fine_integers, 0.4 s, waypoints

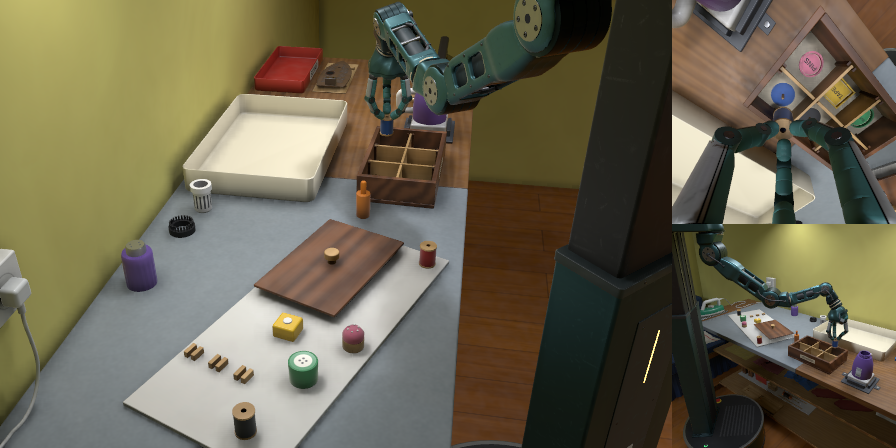R 658 -157 930, 0 0 -100, -82 57 0, 16, tips 0 -16 152, 14 8 153, -14 8 153. Base. Camera -584 822 1616, 70 -47 -53, -56 -83 -1
65775,-15716,93037,14527,-27817,-4,1591,0,-1581,15199,1433,827,15252,-1420,820,15256,0,0,0

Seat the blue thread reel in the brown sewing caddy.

65825,-17481,92619,14123,-28053,5,118,0,-748,14808,186,79,14563,-189,81,14572,2,0,2
